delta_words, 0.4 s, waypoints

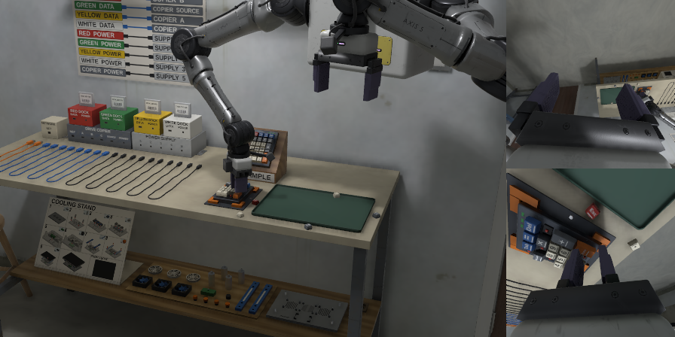R -38 736 1798, 0 100 0, 36 0 -93, 27. L 174 263 1125, 0 100 0, -79 0 62, 94. Base. Camera 800, 0 35 94, 100 -1 0

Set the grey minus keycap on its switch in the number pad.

R right 141 up 4 near 32 cw 26 L right 0 B500500500
